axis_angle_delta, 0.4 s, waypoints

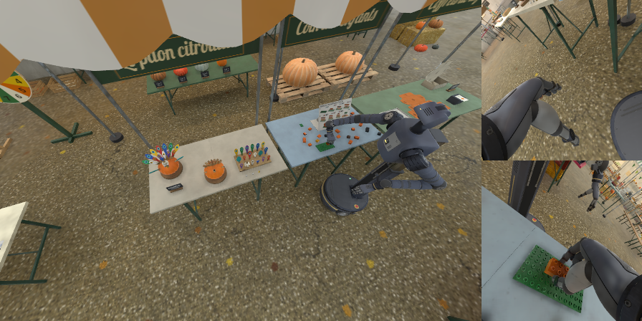R 416 -258 857, 0 0 -100, -48 88 0, 14, tips 15 26 124, 15 66 125, 6 45 63, -10 42 56, -22 41 51. L 186 250 795, -6 -2 -100, -100 -6 6, 96, tips 15 12 123, 21 -106 124, 4 -106 125, -13 -107 122, -28 -104 102. Base. Camera 1144 1014 2259, 12 -54 -83, -99 -16 -4

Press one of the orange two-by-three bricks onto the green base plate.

right position: 0.3 0.2 -1.3; rotation: -0.65 -0.28 0.71 0.7; gripper: 0.1; thumb: 0.4 3.4 -1.4; index: 0.6 -3.4 -1.5; middle: 0.0 0.0 0.0; ring: 0.0 0.0 0.0; little: 0.0 0.0 0.0
left position: 0.0 0.0 0.0
base: 0.0 0.0 0.0
